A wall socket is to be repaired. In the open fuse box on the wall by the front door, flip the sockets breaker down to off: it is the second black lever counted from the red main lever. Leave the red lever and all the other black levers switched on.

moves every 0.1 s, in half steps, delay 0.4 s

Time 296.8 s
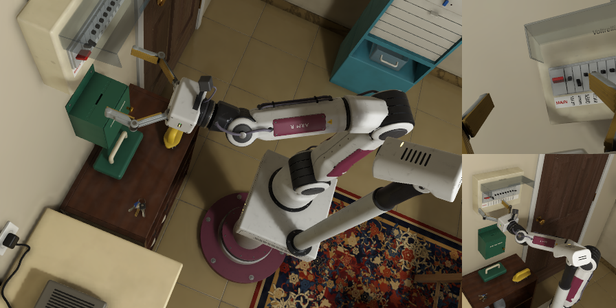C566 R480694367404486524524500597144

hold
hold
hold
hold
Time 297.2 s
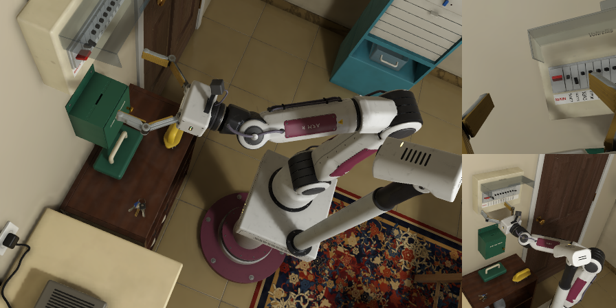C566 R484694366404486524524500597144

hold
hold
hold
hold
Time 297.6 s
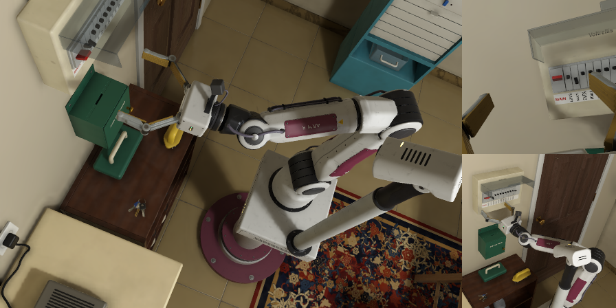C566 R484694366404486524524500597144

hold
hold
hold
hold
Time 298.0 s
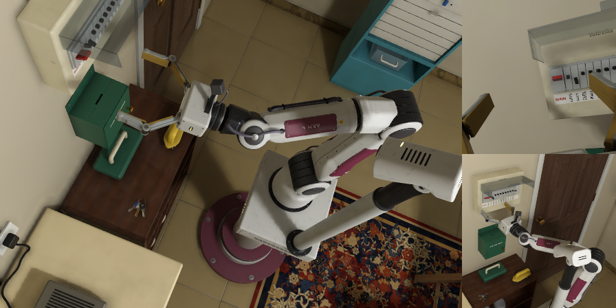C566 R484694366404486524524500597144

done
